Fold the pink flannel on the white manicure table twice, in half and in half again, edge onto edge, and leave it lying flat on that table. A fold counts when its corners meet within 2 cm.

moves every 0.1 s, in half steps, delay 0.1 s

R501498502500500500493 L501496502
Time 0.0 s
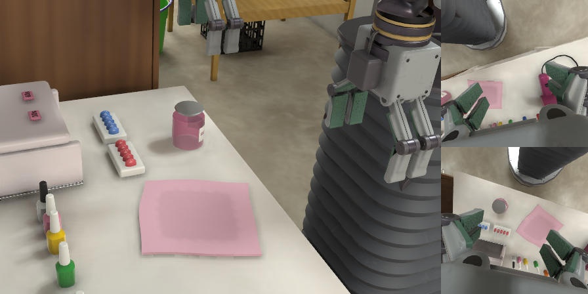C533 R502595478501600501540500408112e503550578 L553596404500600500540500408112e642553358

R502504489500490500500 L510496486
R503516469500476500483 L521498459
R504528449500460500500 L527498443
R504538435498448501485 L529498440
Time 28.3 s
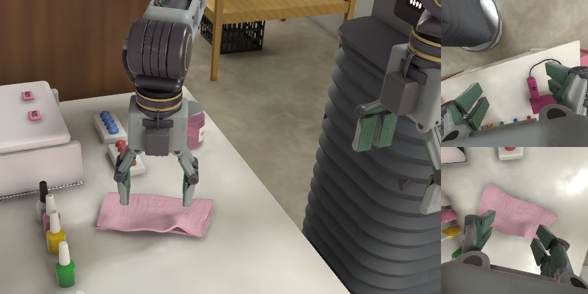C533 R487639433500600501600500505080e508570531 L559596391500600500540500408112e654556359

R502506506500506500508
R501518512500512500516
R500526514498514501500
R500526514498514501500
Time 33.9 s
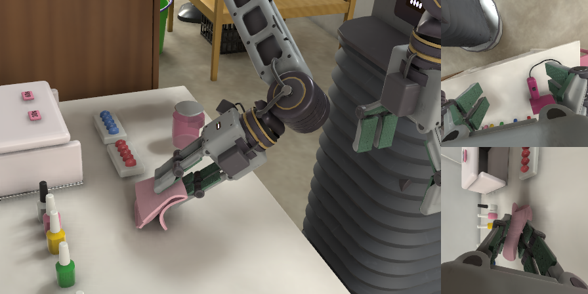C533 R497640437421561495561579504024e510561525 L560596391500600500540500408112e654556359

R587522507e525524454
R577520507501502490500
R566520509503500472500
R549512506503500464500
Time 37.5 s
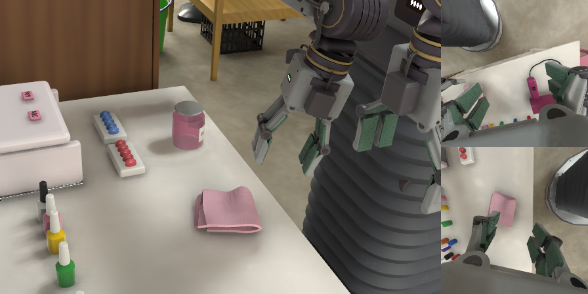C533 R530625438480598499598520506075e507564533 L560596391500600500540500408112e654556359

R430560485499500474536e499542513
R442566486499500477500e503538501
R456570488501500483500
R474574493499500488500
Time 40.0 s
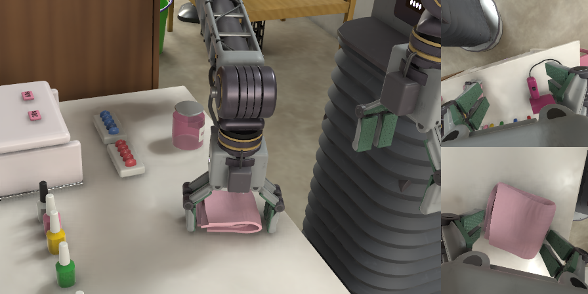C533 R516652434500600500600500506112e509578534 L559596391500600500540500408112e654556359

R510420508499500513500e491454501
R529414514498500518500e491452504
R547418519499500524500
R563428523499500527500
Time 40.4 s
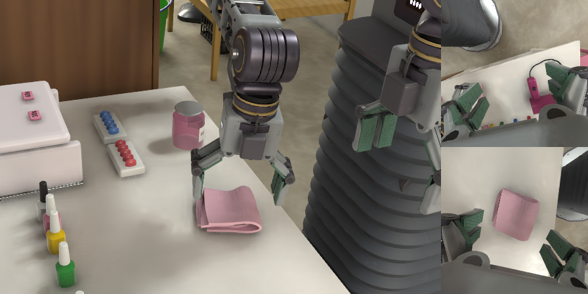C533 R520635436488599499599512506112e507568535 L560596391500600500540500408112e654556359

R573442523498500526500
R569458521499500520500
R557472517500500514500
R531486511
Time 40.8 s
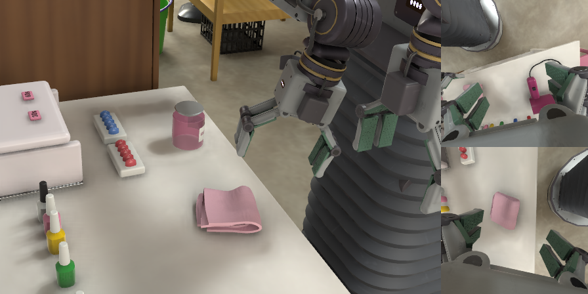C533 R535624440471596498595529506112e508562531 L560596391500600500540500408112e654556359

R511496505501500502500
hold
hold
R471512493501502487500
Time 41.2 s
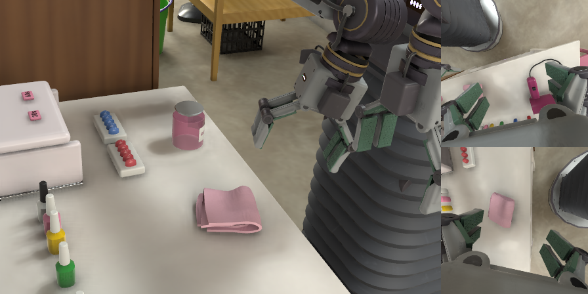C533 R537623441469595498595531506112e508561531 L559596391500600500540500408112e654556359

R441528484503502476500e493526519
R426542482502500470500e495534518
R428552483502500470500e497538514
R441564487501500476500
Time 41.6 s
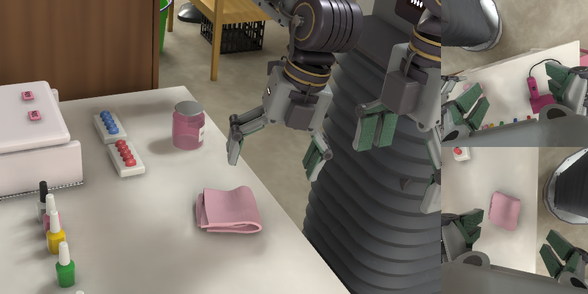C533 R527629438484599500598516506112e507566534 L559595391500600500540500408112e654555359

R455570489499500481500
R469572494499500488500
R484572498498500494500
R496556501
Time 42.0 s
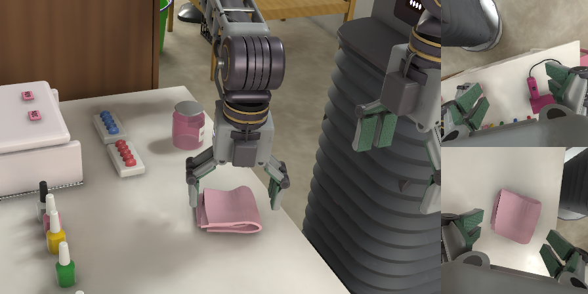C533 R516645435499600501600501505112e508576534 L559596391500600500540500408112e654556359

R499538503498500501491
hold
R499496503498500501482
R499488503
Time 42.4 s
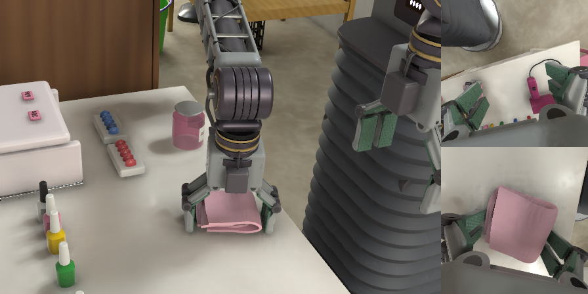C533 R516654435501600500600499506102e509580534 L560596391500600500540500408112e654556359

R499492503501500502490
R501492502
R499492503498500501496
R499494503
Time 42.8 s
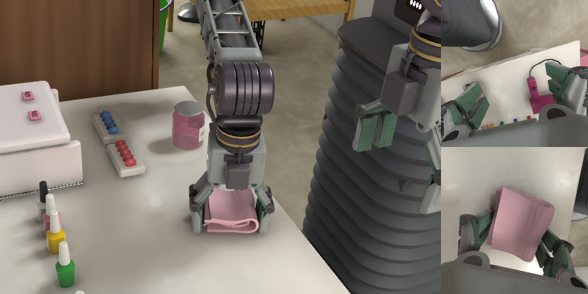C533 R515652435500600501600500506086e509580534 L559596391500600500540500408112e654556359

hold
hold
hold
R506498501500500500508
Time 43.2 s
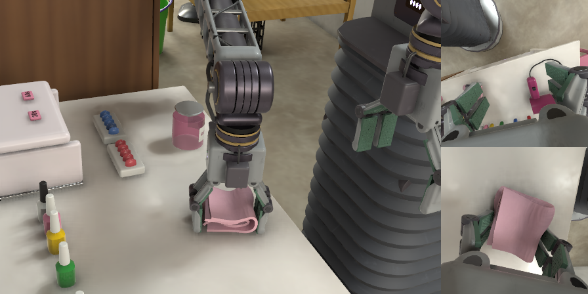C533 R515652435500600500600500506085e509580535 L559596391500600500540500408112e654556359

R507500500500500500517
R510502501
R511504502500500500511e503496493
R507504503e503496493
